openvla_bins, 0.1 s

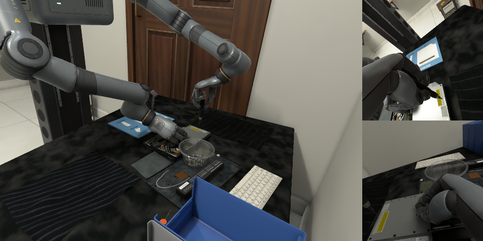R 6 56 861, 59 41 70, 58 39 -72, 0, tips 17 42 123, 24 53 125, 6 44 71, -13 41 63. L 89 -65 902, -12 90 41, 94 23 -24, 8, tips 16 -34 123, 25 -58 124, 6 -59 124, -14 -43 56. Base. Camera 960, 7 -90 -44

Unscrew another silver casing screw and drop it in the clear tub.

128 128 128 128 128 128 0 128 128 128 128 128 128 128 128 128 128 128 128 129 130 129 128 128 128 0 128 128 128 128 128 128 128 128 128 128 128 128 128 128 128
